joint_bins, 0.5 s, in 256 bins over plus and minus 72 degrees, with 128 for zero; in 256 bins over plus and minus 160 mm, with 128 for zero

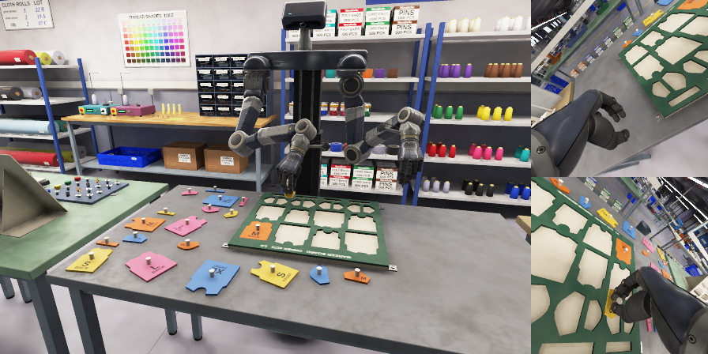R joints -1 39 -69 90 -3 -105 81, 441 22 76, -1 -8 -100, 95 -31 2, 3, tips 15 36 124, 24 52 125, 6 56 125, -10 42 59, -22 41 53. L joints 90 12 -37 115 36 -97 -39, 342 421 118, 0 0 -100, -100 0 0, 21, tips 15 -28 125, 23 -65 125, 6 -65 125, -10 -41 66, -21 -39 60. Torso joints 666. Base. Camera 1535 224 513, -91 -25 -33, -26 97 -1

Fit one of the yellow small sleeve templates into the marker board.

119 126 128 125 126 126 135 0 128 126 129 128 128 128 128 128 128 128 128 129 128 128 128 128 128 128 128 128 128 128 56 128 128 128 128 128 128 128 128 128 128 128 128 128 128 128 128 128 128 128
